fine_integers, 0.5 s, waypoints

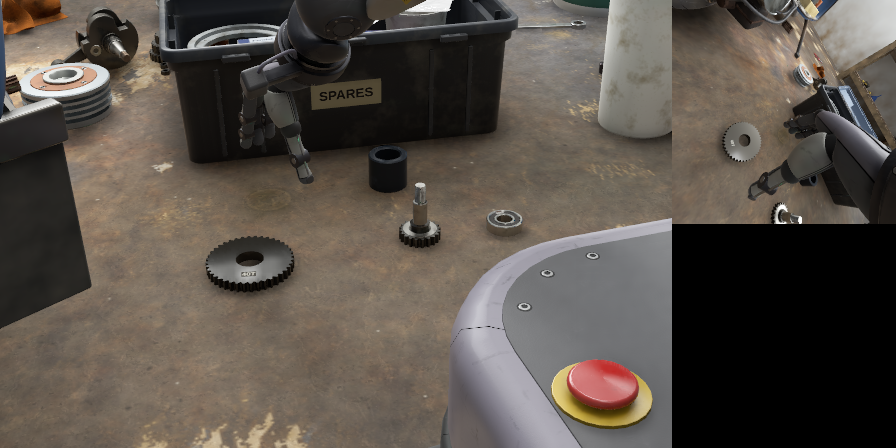R 565 211 150, 0 0 -100, 94 35 0, 81, tips 13 -10 103, 18 89 104, 3 90 105, -11 90 102. Camera -249 353 561, 84 -20 -51, -26 -97 -4
56535,21132,15029,17956,25742,-2,8060,1253,-1036,10329,1775,8899,10427,331,8963,10528,-1054,8991,10218

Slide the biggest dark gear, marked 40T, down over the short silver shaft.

56516,21118,6503,17975,25735,-11,8060,1251,-1032,10330,1776,8896,10428,329,8961,10529,-1056,8988,10219
